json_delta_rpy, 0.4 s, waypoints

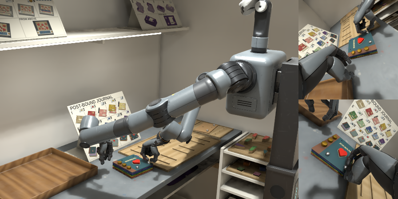R 478 133 47, 4 0 -100, 98 -18 4, 0, tips 17 35 108, 24 53 110, 6 44 74, -13 40 66. L 606 310 88, -1 0 -100, -18 98 0, 29, tips 17 -24 124, 26 -70 125, 6 -70 124, -13 -40 67. Base. Camera -353 1505 806, 50 -82 -27, -85 -53 3

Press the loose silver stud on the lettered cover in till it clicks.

{"right": {"position": {"x": 0.2, "y": -0.1, "z": -13.2}, "thumb": {"thumb_x": -0.2, "thumb_y": 5.0, "thumb_z": -0.1}, "index": {"index_x": -0.2, "index_y": -2.0, "index_z": -0.1}, "middle": {"middle_x": 0.0, "middle_y": 0.2, "middle_z": -0.4}, "ring": {"ring_x": -0.2, "ring_y": 0.3, "ring_z": -0.4}}, "left": {"position": {"x": -0.1, "y": -0.1, "z": 0.1}, "thumb": {"thumb_x": 0.1, "thumb_y": -0.1, "thumb_z": 0.0}, "index": {"index_x": 0.5, "index_y": -0.7, "index_z": 0.1}, "middle": {"middle_x": 0.0, "middle_y": -0.4, "middle_z": 0.7}, "ring": {"ring_x": -0.2, "ring_y": 0.3, "ring_z": -0.6}}, "base": {"forward": 0.1, "left": 0.0, "turn_left": 0.0}}
